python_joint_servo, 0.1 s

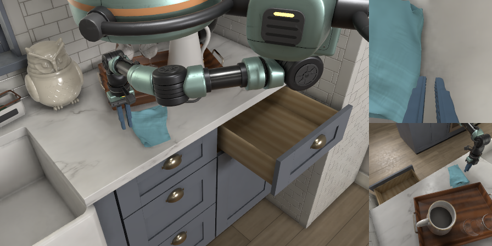R joints -127 88 102 73 -92 -78 4, 50 513 950, 0 0 -100, -77 64 0, 12. Torso joints 648. Camera -714 -56 1695, 71 33 -63, 39 -92 -4
arm.servo_j([-2.221, 1.541, 1.774, 1.272, -1.607, -1.367, 0.073])
arm.gripper.move(0.012)
torso.move(0.648)

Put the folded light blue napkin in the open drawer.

arm.servo_j([-2.211, 1.582, 1.754, 1.302, -1.632, -1.392, 0.039])
arm.gripper.move(0.047)
torso.move(0.643)
